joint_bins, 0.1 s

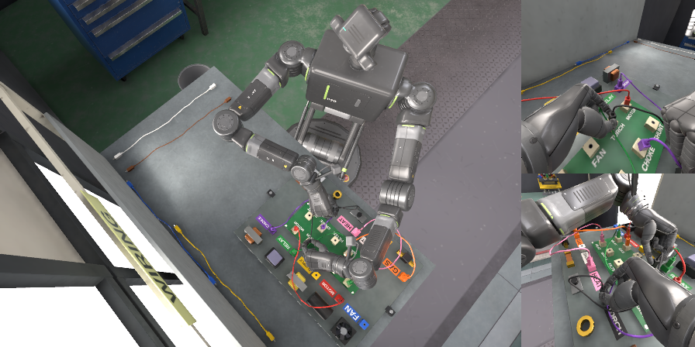R joints 86 25 -86 109 54 -48 82, 464 111 61, -21 54 -81, 92 39 2, 2, tips 17 34 124, 16 56 125, 7 45 63, -10 43 56, -22 42 51. L joints 76 11 -31 43 86 -92 -24, 613 62 66, -50 -36 -79, -56 83 -3, 2, tips 17 -34 124, 16 -56 125, 7 -45 63, -10 -43 56, -22 -42 51. Torso joints 193. Base. Camera 795 -33 1169, -31 -14 -94, -38 93 -1

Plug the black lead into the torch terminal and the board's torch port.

128 128 128 128 128 128 128 0 128 128 128 128 128 128 128 128 128 128 128 128 128 128 128 123 131 129 139 127 133 137 0 128 128 128 128 128 128 128 128 128 128 128 128 128 128 128 128 128 128 128
